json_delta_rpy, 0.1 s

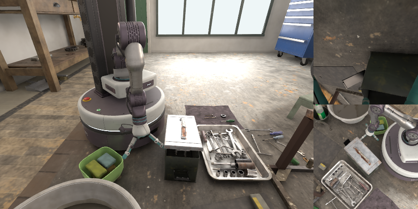R 378 -137 151, 25 -11 -96, -10 99 -13, 119, tips 0 -99 102, 86 50 102, -84 48 105. Camera 796 -430 656, -65 58 -48, 67 74 -1

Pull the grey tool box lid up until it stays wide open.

{"arm": {"position": {"x": -2.1, "y": 4.3, "z": 20.9}, "rotation": {"roll": -0.3, "pitch": -0.4, "yaw": 1.2}, "middle": {"middle_x": -0.6, "middle_y": 0.4, "middle_z": -1.5}}}
